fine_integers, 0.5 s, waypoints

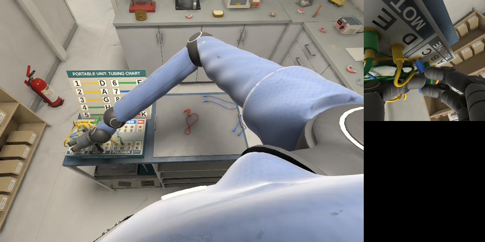R 679 277 97, 48 56 -67, -46 81 35, 0, tips 0 -10 158, 15 9 161, -15 5 160. Base. Head -25 58. Camera 120 -32 905, 47 -22 -85, -43 -90 0
67919,27652,9676,-4445,23645,6699,0,0,-1019,15829,1517,924,16126,-1517,471,15972,0,0,0,-4414,10167

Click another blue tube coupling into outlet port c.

67762,27099,9181,-4469,23675,6651,35,0,72,15132,1517,-285,15418,-1517,-527,15474,-5,-2,-4,-4394,10165
